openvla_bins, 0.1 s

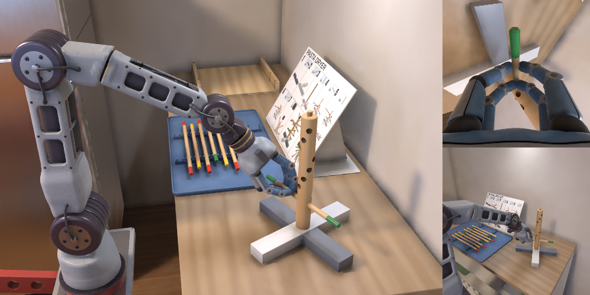R 155 96 1084, 66 69 31, 68 -72 15, 7, tips 18 -12 146, 18 11 146, -18 6 144, -18 -6 144. Camera 722, -4 -88 -48

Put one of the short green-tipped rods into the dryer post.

129 128 127 128 128 128 0 128 128 128 128 128 128 128 128 128 128 128 128
